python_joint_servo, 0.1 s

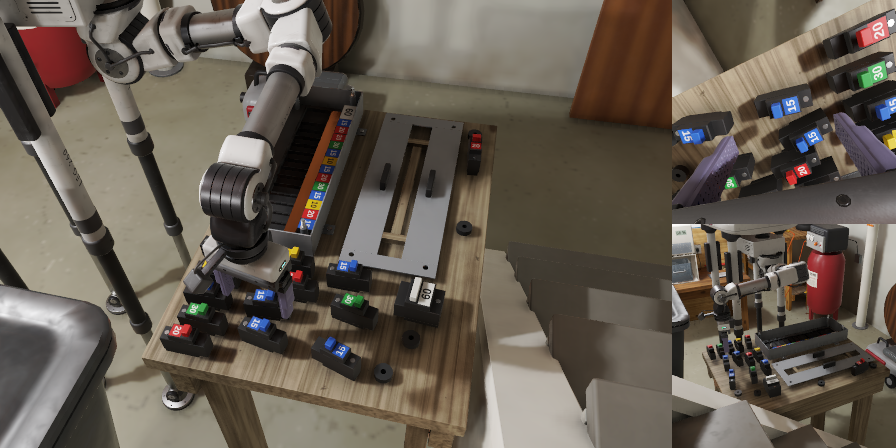R joints 8 107 95 97 73 83 9, 533 -438 129, 0 0 -100, -93 36 0, 92. Torso joints 602. Base. Camera 711 -937 856, -7 67 -74, 100 7 -4
arm.servo_j([0.133, 1.868, 1.659, 1.685, 1.280, 1.457, 0.152])
arm.gripper.move(0.092)
torso.move(0.602)
base.move(0.000, 0.000, 0.000)

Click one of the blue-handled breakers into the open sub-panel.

arm.servo_j([0.138, 1.840, 1.692, 1.695, 1.318, 1.420, 0.136])
